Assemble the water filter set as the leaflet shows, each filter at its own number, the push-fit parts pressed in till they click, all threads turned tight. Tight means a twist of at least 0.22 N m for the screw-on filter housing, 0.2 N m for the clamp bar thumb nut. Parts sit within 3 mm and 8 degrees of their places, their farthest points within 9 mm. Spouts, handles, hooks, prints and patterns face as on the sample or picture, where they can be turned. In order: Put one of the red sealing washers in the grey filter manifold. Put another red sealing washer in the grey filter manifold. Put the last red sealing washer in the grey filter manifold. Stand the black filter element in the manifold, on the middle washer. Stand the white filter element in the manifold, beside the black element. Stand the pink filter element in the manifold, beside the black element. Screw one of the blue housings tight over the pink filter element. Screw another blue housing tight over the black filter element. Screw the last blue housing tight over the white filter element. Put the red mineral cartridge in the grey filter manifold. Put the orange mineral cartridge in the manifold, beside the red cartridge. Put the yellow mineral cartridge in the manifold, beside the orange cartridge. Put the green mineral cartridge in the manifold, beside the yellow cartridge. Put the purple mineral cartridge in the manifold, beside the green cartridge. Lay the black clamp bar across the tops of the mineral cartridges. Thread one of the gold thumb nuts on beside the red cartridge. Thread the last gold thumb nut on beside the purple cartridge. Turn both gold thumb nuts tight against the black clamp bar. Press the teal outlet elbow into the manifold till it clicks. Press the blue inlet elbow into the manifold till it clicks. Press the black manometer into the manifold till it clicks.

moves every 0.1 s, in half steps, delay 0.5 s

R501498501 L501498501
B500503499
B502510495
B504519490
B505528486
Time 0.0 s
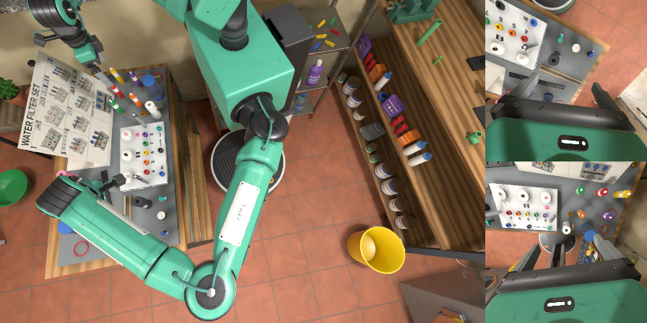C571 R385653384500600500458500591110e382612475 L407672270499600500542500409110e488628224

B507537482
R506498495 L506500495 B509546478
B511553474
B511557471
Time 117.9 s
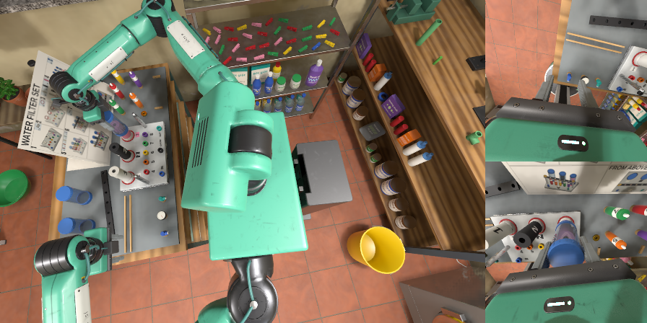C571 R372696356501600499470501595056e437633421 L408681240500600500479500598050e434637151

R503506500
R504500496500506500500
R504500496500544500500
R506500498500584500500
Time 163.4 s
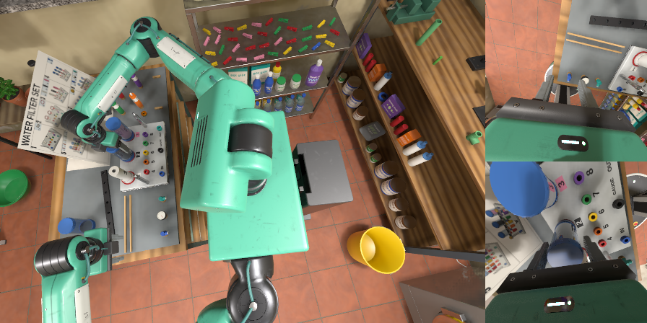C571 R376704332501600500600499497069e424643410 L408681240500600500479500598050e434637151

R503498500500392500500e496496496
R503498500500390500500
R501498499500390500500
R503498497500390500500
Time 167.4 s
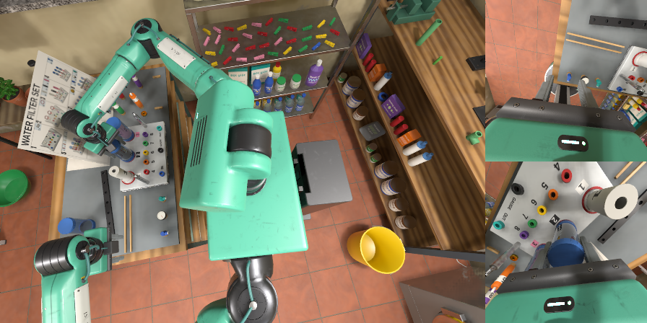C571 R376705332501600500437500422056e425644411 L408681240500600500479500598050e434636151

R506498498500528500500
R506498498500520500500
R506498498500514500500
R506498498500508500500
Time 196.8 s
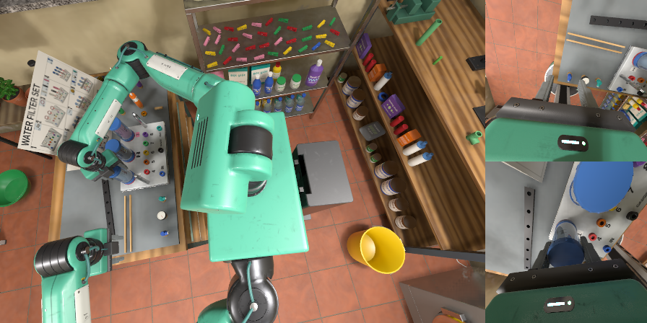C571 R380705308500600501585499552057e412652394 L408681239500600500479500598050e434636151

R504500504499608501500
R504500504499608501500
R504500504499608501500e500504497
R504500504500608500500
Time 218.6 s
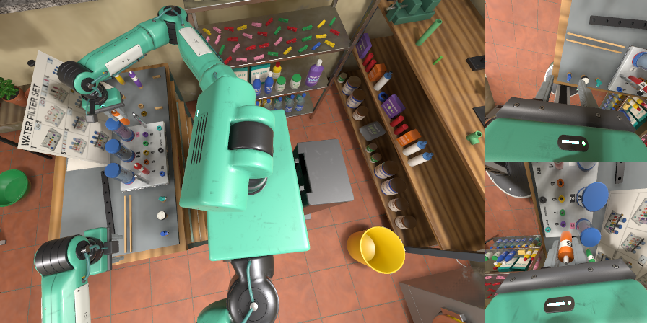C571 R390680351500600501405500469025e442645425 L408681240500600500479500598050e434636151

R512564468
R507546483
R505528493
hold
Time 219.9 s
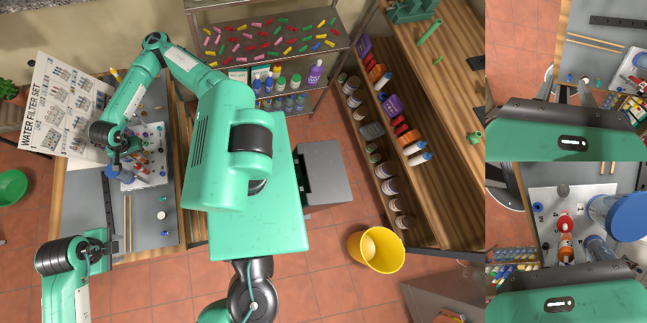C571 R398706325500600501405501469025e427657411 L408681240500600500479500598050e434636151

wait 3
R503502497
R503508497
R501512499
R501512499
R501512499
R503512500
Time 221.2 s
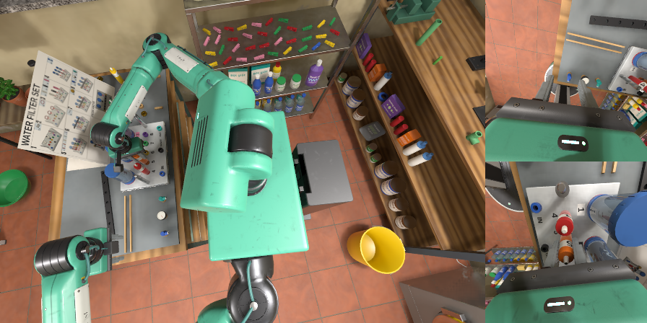C571 R398709325500600501405501469025e427659411 L408680240500600500479500598050e434636151

R503522500
R503526500
R503530500
hold
hold
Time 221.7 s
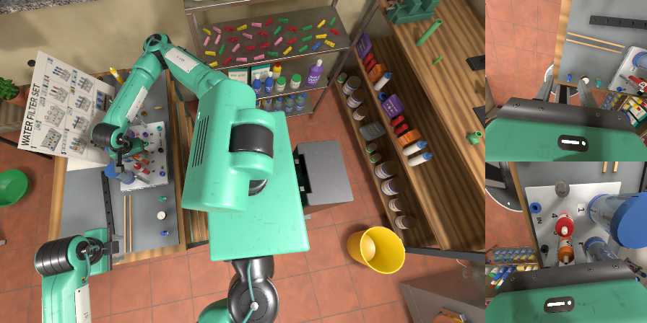C571 R398710325500600501405501469025e428659411 L408680240500600500479500598050e434636151

hold
hold
R503516500
R503506500
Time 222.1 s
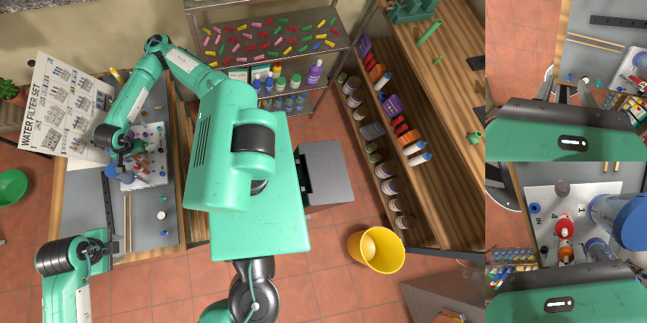C571 R398711325500600501405500469025e428660411 L408680240500600500479500598050e434636151

R503500500
R503496500
R503494500
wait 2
R503498500
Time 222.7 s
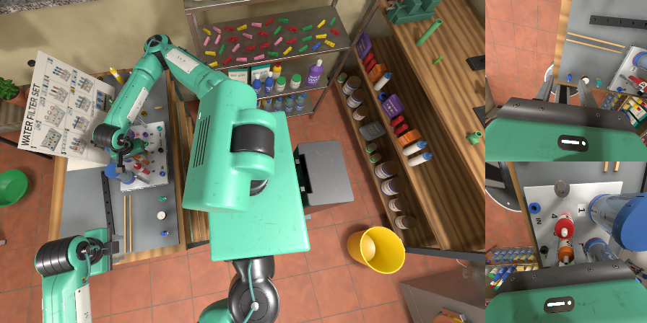C571 R398711325500600501405501469025e428660411 L408681240500600500479500598050e434636151

hold
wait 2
R503498500500500500511
hold
hold
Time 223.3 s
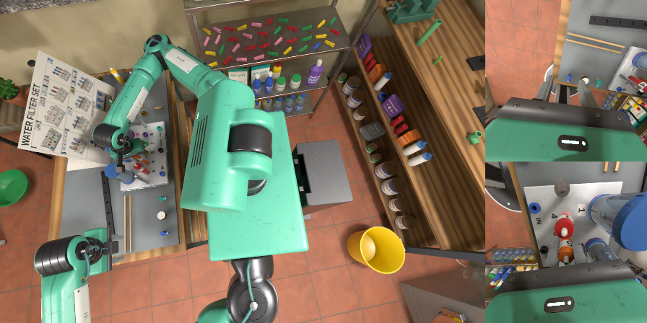C571 R398711325500600501405501469025e428660411 L408680240500600500479500598050e434636151

hold
R501490499
R501470499
R501448499
R503428500
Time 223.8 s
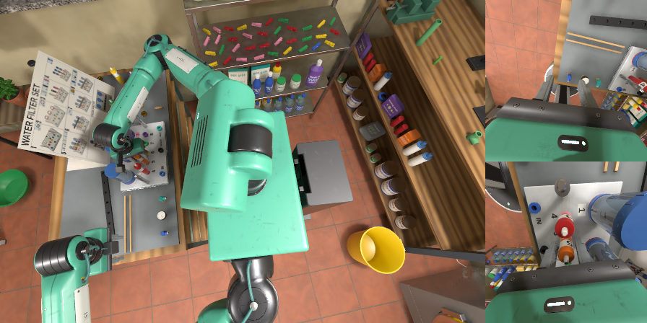C571 R398711325500600500405500469036e428660412 L408680240500600500479500598050e434636151

R500422506500502500500
R493430517
R485442535
R477458558500502500500
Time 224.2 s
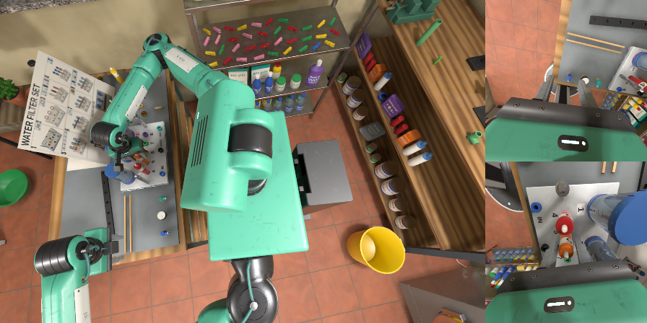C571 R398705325500600500405500469036e427658411 L408680240500600500479500598050e434636151

R468468576
R463478588500504500500
R460484594503504500506
R459488595
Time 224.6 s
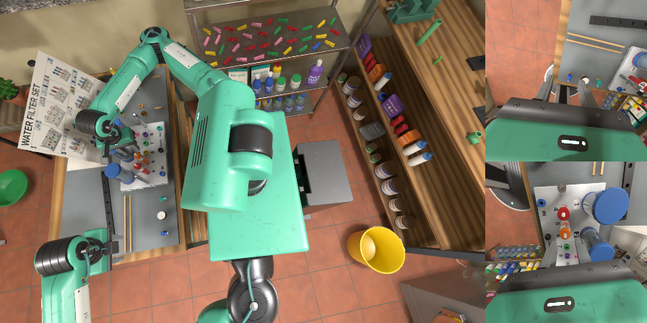C571 R396692327500600500405500470036e427653412 L408680240500600500479500598050e434636151

R456490595500502500500e537484526
R457494597500504500500
R459494598501504501500
R460498597501504501500
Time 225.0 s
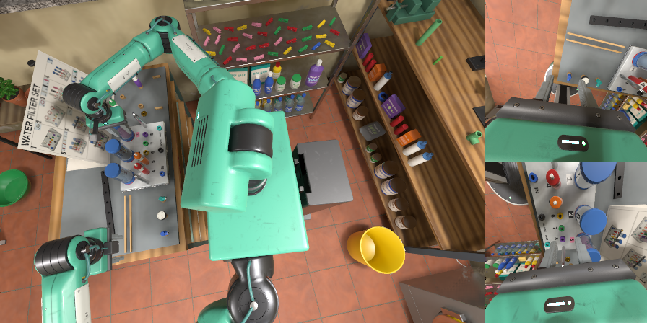C571 R388685347500600500404500472037e438649422 L408680240500600500479500598050e434636151

R459500595501504501500
R457502597501504501500
R457504594
R459504595503504500500
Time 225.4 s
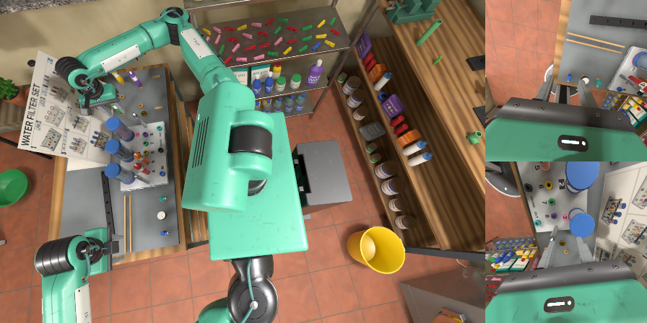C571 R378684368501600500403501474042e447646428 L408680240500600500479500598050e434637151

R459506595
R459508595501504501500
R459512592e481496490
R457514594501504501500
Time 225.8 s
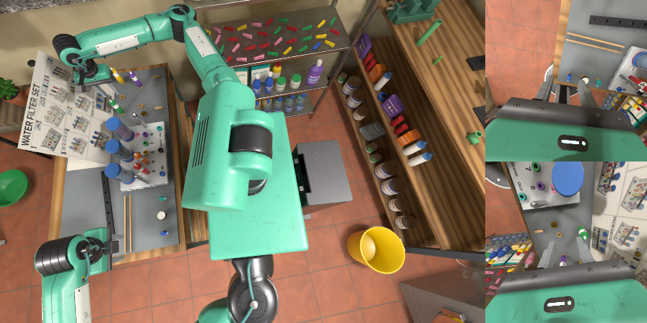C571 R369685390500600500403500476042e450646430 L408680240500600500479500598050e434637151

R459518590
R462528584503502500500
R467534574503502500500
R475538554501502501500
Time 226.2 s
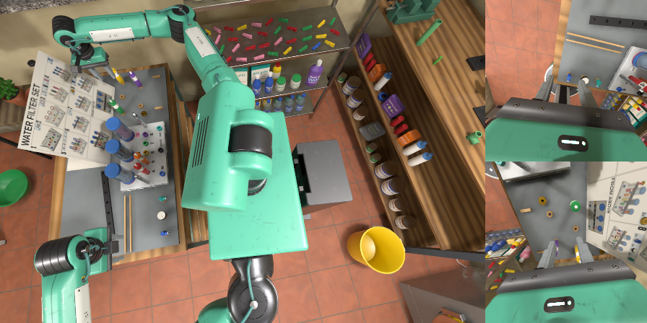C571 R359687411501600499402501479042e449646429 L408680240500600500479500598050e434636151

R484536533
R493528514
R500518503
hold
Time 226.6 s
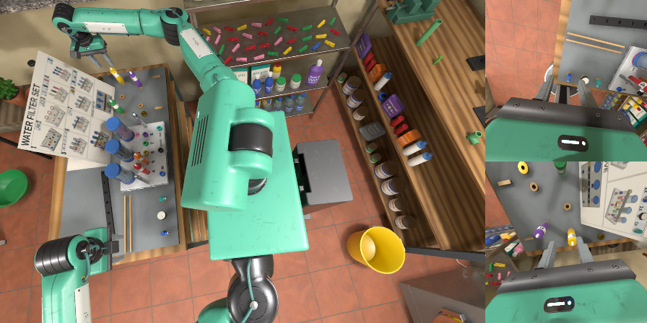C571 R352692428501600500402501481042e445647427 L408681240500600500479500598050e434636151

hold
R502496496
hold
hold
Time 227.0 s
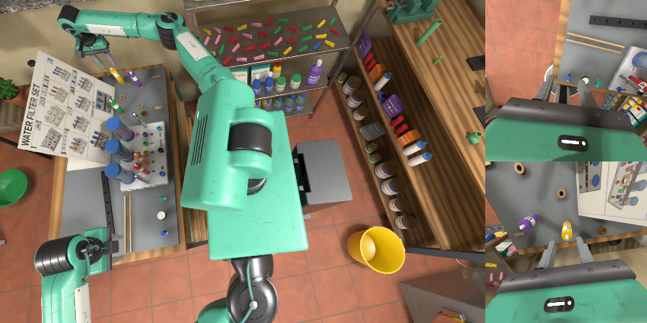C571 R348700435500600500402500482042e441649424 L408680240500600500479500598050e434636151

hold
R502496496
R503496495
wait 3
R500526497
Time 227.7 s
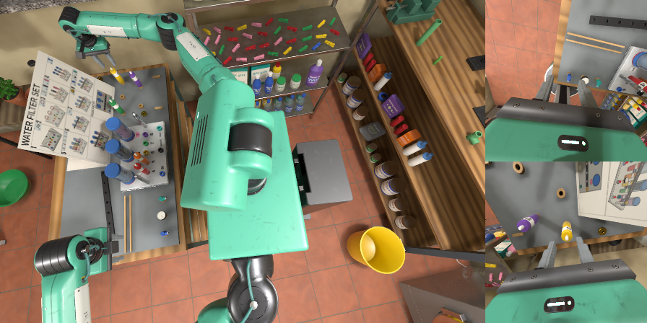C571 R348700435500600500402500482042e441649424 L408680240500600500479500598050e434636151

R500554494
R502566496
R504560499
R504546499
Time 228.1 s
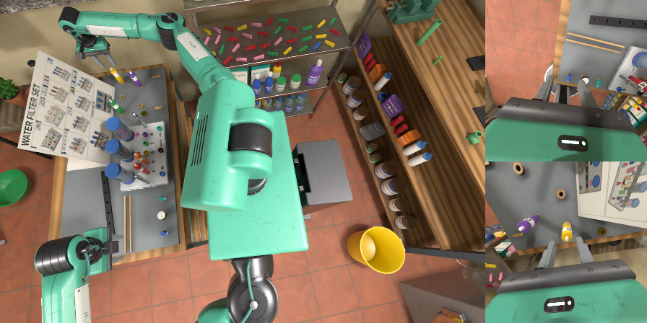C571 R348700435500600500402500482042e441649424 L408680240500600500479500598050e434636151

R503530497
R503512497
R503500497
hold
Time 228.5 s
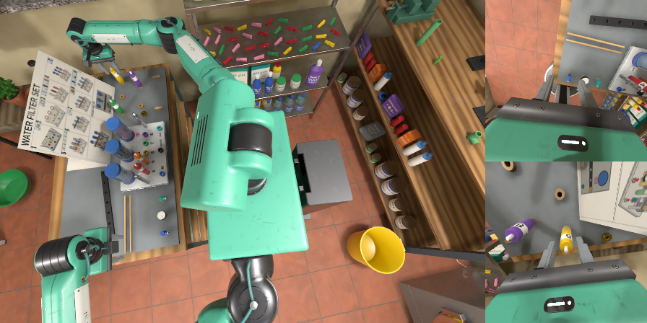C571 R348712434500600500402500482042e440653423 L408681240500600500479500598050e434636151

R503496497500500500470
hold
hold
hold
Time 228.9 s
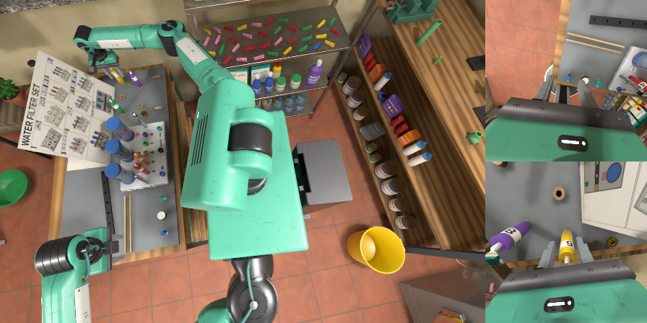C571 R348718434500600500402500482042e440655423 L408680240500600500479500598050e434636151

R501494499
R503478497
R503458495
R506440489
R511426479
R521424460
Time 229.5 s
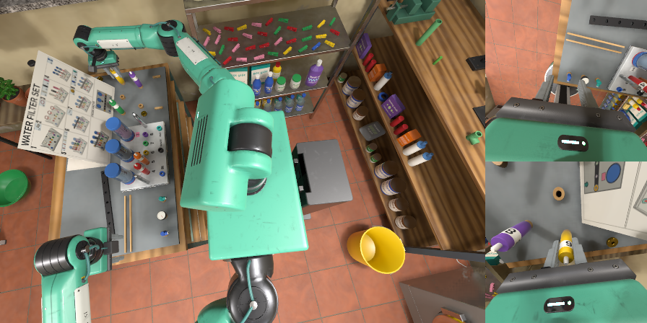C571 R348718434500600500402500482025e440655423 L408681240500600500479500598050e434636151

R529428442
R535432431
R539434420
R542438415
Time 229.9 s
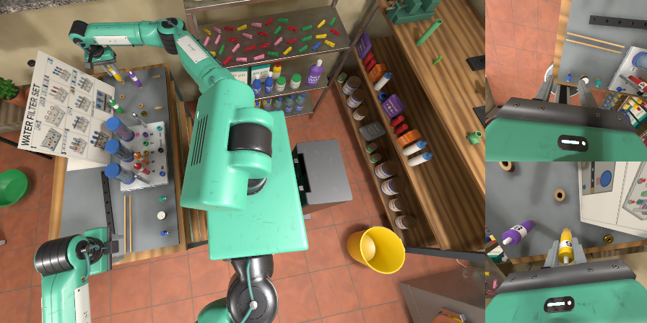C571 R348710433500600500402500482025e441653424 L408680240500600500479500598050e434636151

R545442409e512482508
R544446408
R545450406
R547454405
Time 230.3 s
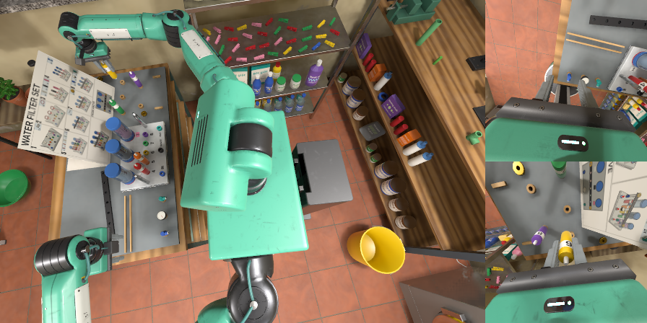C571 R354695422500600501402500482025e446649427 L408680240500600500479500598050e434636151

R548460404
R549464401
R549466398
R547474399
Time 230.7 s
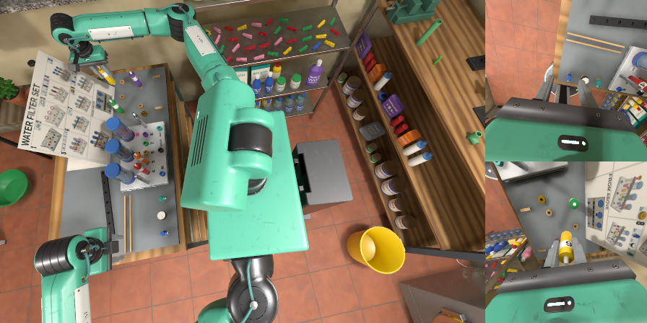C571 R363683404500600501402500482025e450645430 L408680240500600500479500598050e434636151

R550480397
R550490400e466496479
R552500398e465496478
R549516401
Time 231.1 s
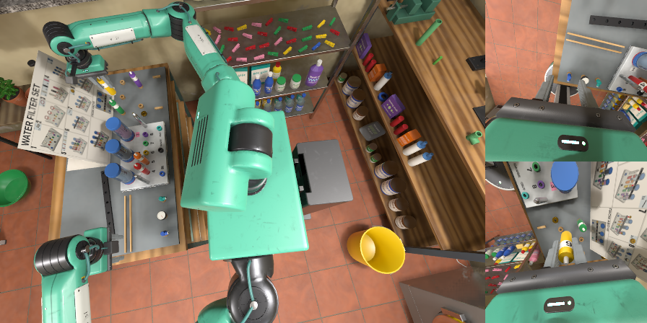C571 R374674381500600501402500482025e448644429 L408680240500600500479500598050e434636151

R545534406
R540554419
R535570434
R526586453
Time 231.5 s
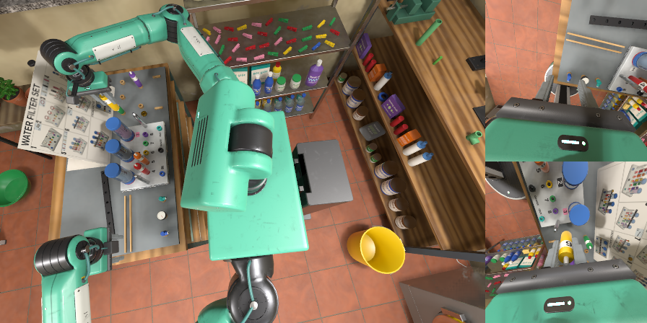C571 R384671360500600501402501482025e442643425 L408681240500600500479500598050e434636151

R519594470
R511588482
R506576492
R503552497
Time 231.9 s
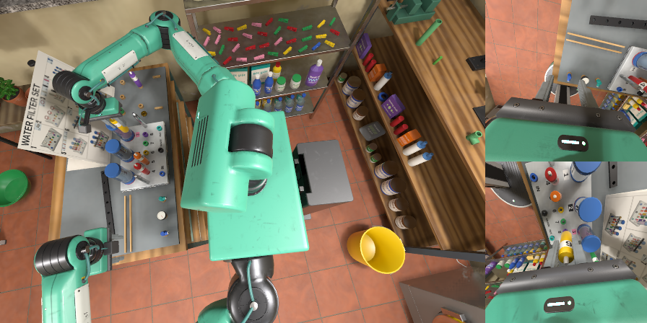C571 R392678343501600502402501482025e436646420 L408681240500600500479500598050e434636151

R504530499
R503510500
hold
hold
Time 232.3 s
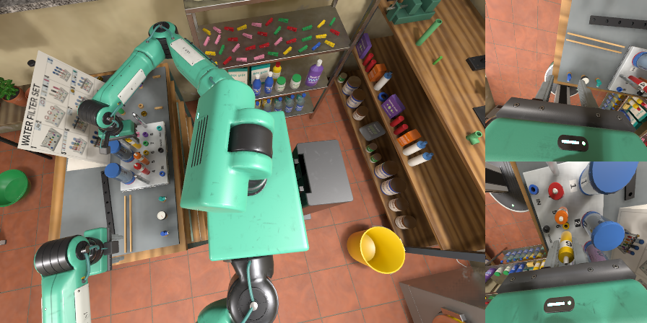C571 R395700336501600501402501482025e434655418 L408680240500600500479500598050e434636151

hold
hold
hold
R503498500
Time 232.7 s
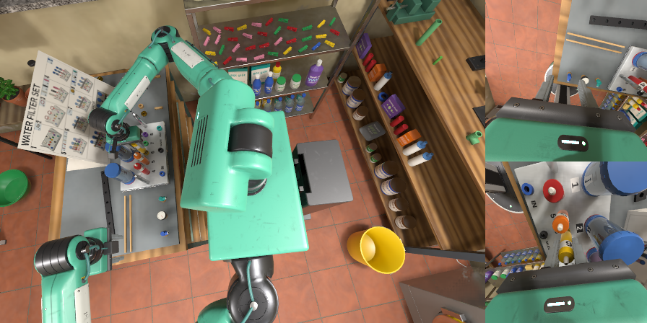C571 R396706336501600501402501482025e435657418 L408680240500600500479500598050e434636151

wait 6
R503504497
R503508495e495498497
R503510495
R503510497
R503512500
R503514500
